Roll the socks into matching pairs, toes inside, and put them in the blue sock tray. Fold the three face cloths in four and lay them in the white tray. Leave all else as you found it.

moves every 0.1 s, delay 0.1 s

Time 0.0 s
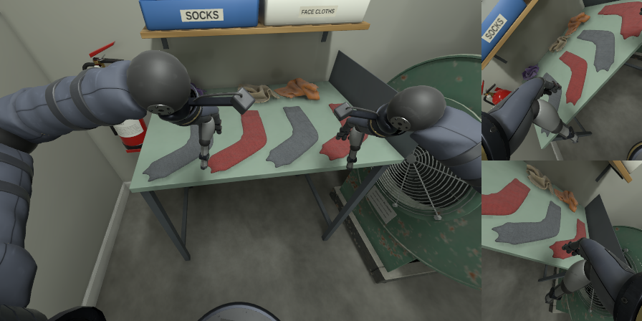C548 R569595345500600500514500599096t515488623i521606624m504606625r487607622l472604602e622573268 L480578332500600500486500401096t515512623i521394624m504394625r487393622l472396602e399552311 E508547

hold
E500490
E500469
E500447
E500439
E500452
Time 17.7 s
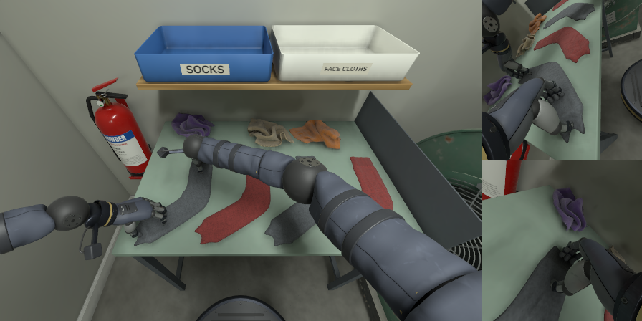C549 R459648371500600501486499599052t515514624i521581626m504580625r488580622l472581609e532584307 L429648308501600500418501442053t515487624i521419626m504420625r488420622l473419609e360563244 E500549

R501502498t500504500i500495500m500495500r500495500l500495500 L501502501t500496500i500505500m500505500r500505500l500505500
R501502498t500504500i500495500m500495500r500495500l500495500 L501502501t500496500i500505500m500505500r500505500l500505500
R501502498t500504500i500495500m500495500r500495500l500495500 L501502501t500496500i500505500r500505500l500505500
R501502498t500504500i500495500m500495500r500495500l500495500 L501502501t500496500i500505500m500504500r500505500l500505500
R501502498t500504500i500494500m500495500r500495500l500495500 L501502501t500496500i500506500m500504500r500505500l500505500
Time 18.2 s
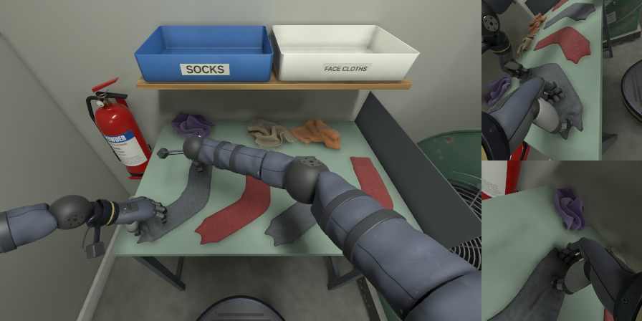C549 R459648370500600501486499599040t515518624i521574626m504572625r488572622l472572609e533585307 L430648309501600500418501442042t515482624i521425626m504426625r488428622l473428609e361564245 E500549

R501502498t500504500i500494500m500495500r500495500l500495500 L501502501t500495500m500504500r500505500l500505500
R501503497t500504500i500494500m500495500r500495500l500495500 L501502501i500506500m500504500r500505500l500505500
Rt500504500i500494500m500495500r500495500l500495500 Lt500495500i500506500m500504500r500505500l500505500
R501502498t500505500i500494500m500495500r500495500l500495500 L500502501t500495500i500506500m500504500r500505500l500505500
R501503498t500505500i500494500m500496500r500495500l500495500 L501502501t500495500i500506500m500504500r500505500l500505500
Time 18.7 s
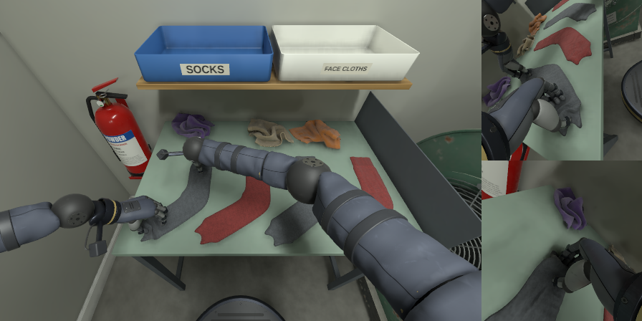C549 R459648369500600501486499599027t515523624i521565626m504565625r488564622l472565609e533585307 L431648310501600500418501442029t515476625i521432626m504432625r488435622l472435609e361565246 E500549

R501503498t500505500i500494500m500495500r500495500l500495500 L501503501t500495500i500506500m500504501r500505500l500505500
R501503497t500505500i500494500m500496500r500495500l500495500 L501503501t500495500i500507500m500504501r500505500l500505500
R501503497t500506500i500494500m500496500r500495500l500495500 L500503501t500495500i500507500m500505500r500505500l500505500
R501503498t499506500i500494500m500495500r500495500l501495500 L500503501t500495500i500507500m500506500r500505500l500505500
R501503498t499506500i500494500r500495500l501495500 L500503501t500495500i500508499m500506500r500505500l500505500
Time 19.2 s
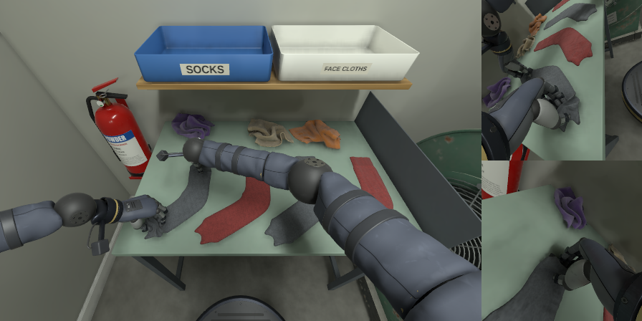C549 R459648368500600501486499599015t516529625i521558626m504559625r488558622l472558609e534585307 L432648310501600500418501442017t515470625i521439626m504438625r488442622l472442609e361565247 E500549

R501503498t500506499i500493499m500495500r500494500l500495500 L501503501t500494500i500508499m500505500r500505500l500505500
Rt500507500i500493499m500495500r500494500l500495500 Lt500494500i500508499m500506500r500505500l500505500
R501503499t500507500i500494499m500495500r500494500l500495500 Lt500494500m500505500r500505500l501505500
Rm500495500r500495500 L499503500t500493500i500507499m500505500r500506500
Rt500507499m500495500 Lt500492499i500507498m500506499
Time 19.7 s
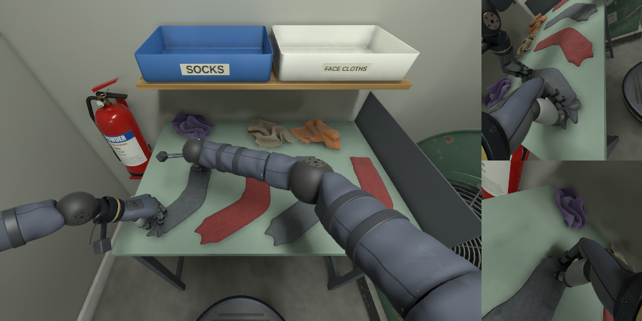C549 R459648367500600500486500599003t515534625i521551626m504552625r488549622l472550609e535586308 L432648311500600500418501442004t515465625i521447626m504446626r488450622l472450609e361566248 E500549

Rt500506498i500497499m500499499 L499503500t500496498m500506499
Rt501520493i499489496m500496497 Lt500494498i500503499m500504499
Rt503533486i498482492m501492495 Lt502479493i499510496m500504498
R501503501t505542478i497477488m501489494 Lt504465486i498517493m501506496
Lt505456478i497523489m501509494
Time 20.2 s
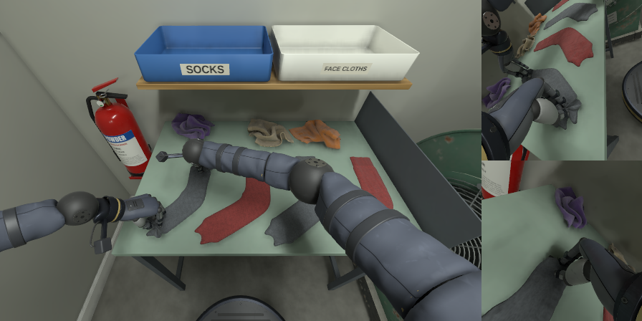C549 R459648367500600500486500599000t515536625i522551626m504551625r488547622l472549609e535586308 L433648311500600500418500442000t515463625i522448626m504449626r488453622l473451609e361566248 E500549

hold
Lm500511494
hold
hold
Lt505458477i496524488
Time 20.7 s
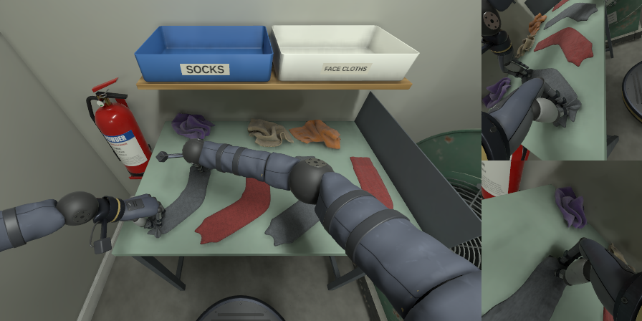C549 R459648367500600500486500599000t516537625i522552626m504551625r488547622l472549609e535586308 L433648311500600500418500442000t515461625i522448626m502451625r488453622l473451609e361566248 E500549

Lm503509495
hold
R501499501 L499499500
R501494501 L499494500
R501486501 L500486500m502510495
R501478500 L500478499
R501474499e505486506 L500475499
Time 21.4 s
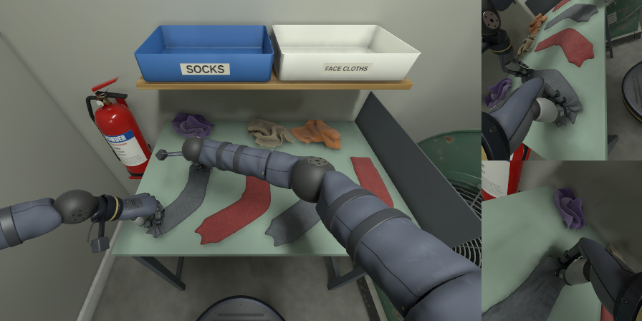C549 R460644367500600500486500599000t516537625i522552626m504551625r488547622l472549609e537583308 L433644310500600500418500442000t516460625i522447627m504450625r488453622l473451609e361563245 E500549

R500474499e504485506 L500475500
R501476501 L502476500
R503476501 L503476500
R506475500 L505476500
R508476499 L507476500
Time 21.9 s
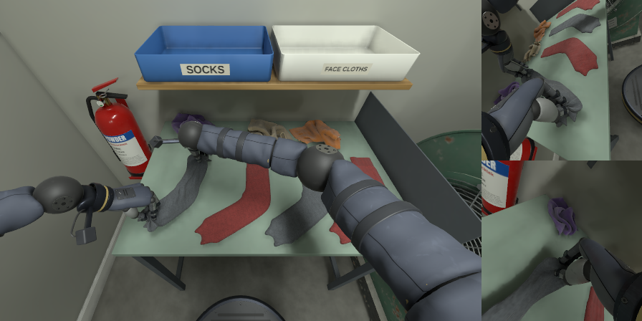C549 R461629367500600500486500599000t516537625i522552626m504551625r488547622l472549609e540577311 L434629310500600500418500442000t516460625i523447627m505450625r488453622l473451609e360560243 E500549

R509476500e511485506 L509476500
R510477501e513478507 L511476500
R509480500e512480506 L510480500
R508486500e508487504 L508486500
R505492500e506495501 L505492500
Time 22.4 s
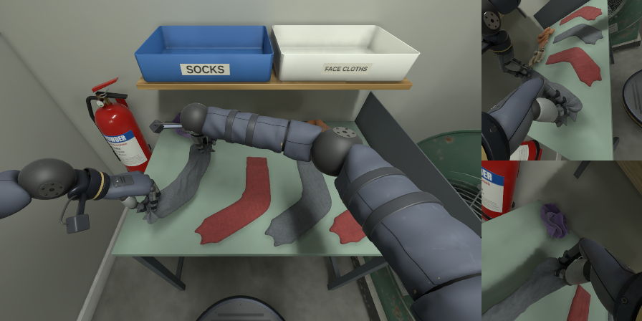C549 R465618367500600500486500599000t516537625i522552626m504551625r488547622l472549609e545568314 L438618311500600500419500442000t516460625i523447627m505450625r488453622l473451609e360559244 E500549

hold
hold
hold
hold
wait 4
R513500499 L513499500
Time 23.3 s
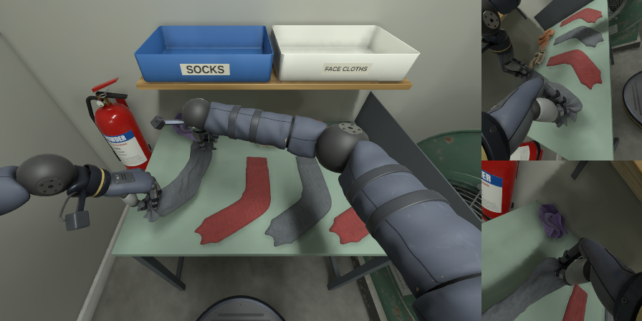C549 R466618367500600500486500599000t516537625i522552626m504551625r488547622l472549609e546568314 L439618311500600500418500442000t516460625i523447627m505450625r488453622l473451609e360559245 E500549

R528500499 L528499500e504507524
R543500501 L543500500e510514538
R552500501 L551500500
R554500500 L554500499
R552500499e549497492 L552499500
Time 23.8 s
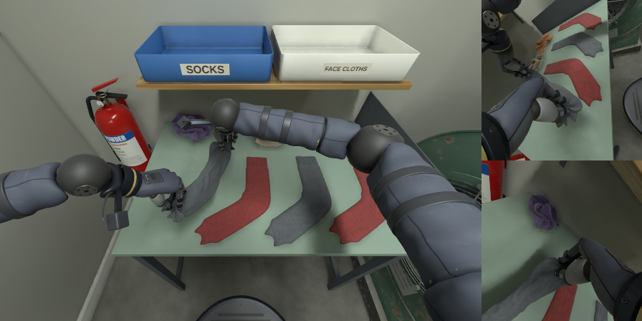C549 R490618367500600500486500599000t516537625i522552626m504551625r488547622l472549609e567570313 L463618310500600500418500442000t516460625i523447627m505450625r488453622l473451609e367567265 E500549

R549499499 L550499499
R548499500 L548500499
R546500500 L546500499
R545500500 L545500499e539513539
R543500499 L543500499
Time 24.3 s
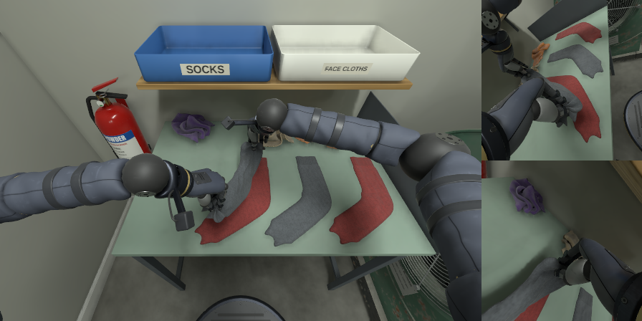C549 R513617367500600500486500599000t516537625i522552626m504551625r488547622l472549609e590569306 L486617310500600500418500442000t516460625i523447627m505450625r488453622l473451609e386577289 E500549

R542500498 L541500499
R540500498e530495482 L540500499
R538501499e528493482 L538501499
R536501499 L536501499
R535501499 L535500499
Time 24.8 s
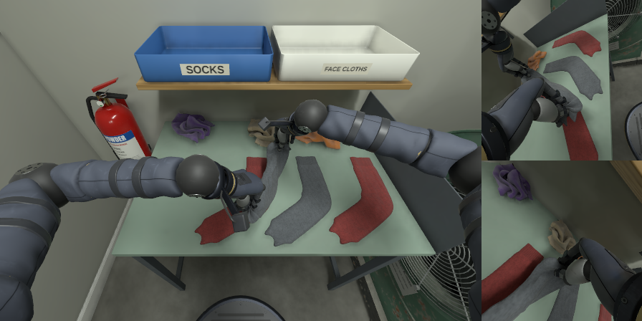C549 R536618366500600500486500599000t516537625i522552626m504551625r488547622l472549609e605567297 L509618310500600500418500442000t516460625i523447627m505450625r488453622l473451609e407582302 E500549

R533500499 L533500498
R532500499 L532501498
R530500499 L530501498
R528501499 L528500499
R526501499 L526500499
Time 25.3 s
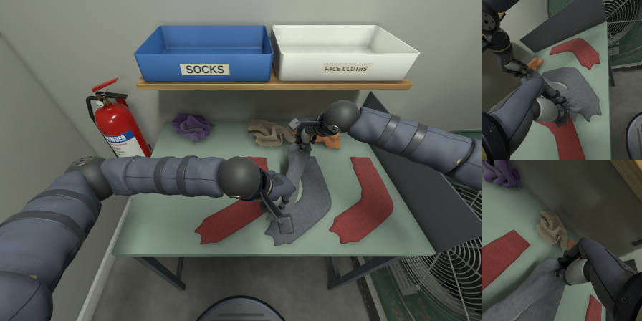C549 R551618366500600500486500599000t516537625i522552626m504551625r488547622l472549609e615566288 L524618309500600500418500442000t516460625i523447627m505450625r488453622l473451609e425584308 E500549

R526501499 L525501498e525498505
R524501498 L524501498
R523501498 L522501498
R520501498 L520501498
R519501498 L519501499
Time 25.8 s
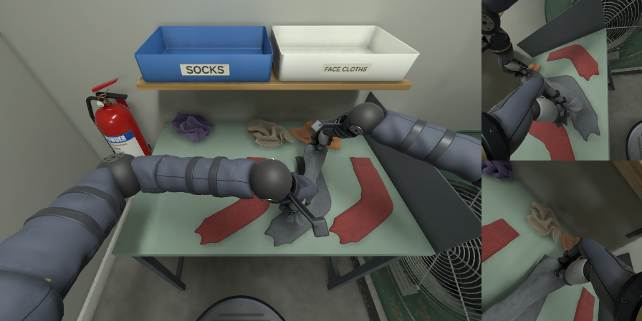C549 R563619365500600500486500599000t516537625i522552626m504551625r488547622l472549609e621565281 L536619309500600500418500442000t516460625i523447627m505450625r488453622l473451609e437585310 E500549

R517501499 L517501499
R516501499 L516501498
R514501498 L514501498
R513502498 L513502498
R511506498 L511506497
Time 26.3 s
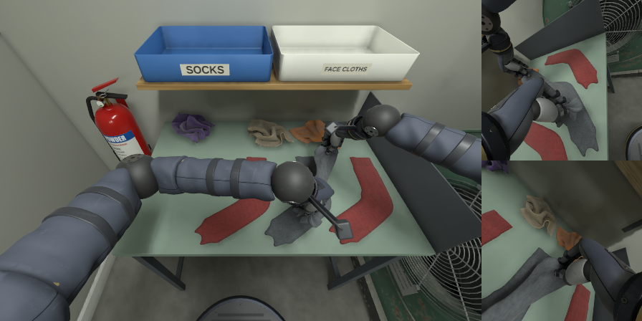C549 R572620364500600500486500599000t516537625i522552626m504551625r488547622l472549609e624565276 L545620308500600500418500442000t516460625i523447627m505450625r488453622l473451609e446585309 E500549

R509512497 L509512497
R506522498e501502498 L506522498
R502531500 L501531500
R494533503 L493533503
R487531505 L486531506e483511495
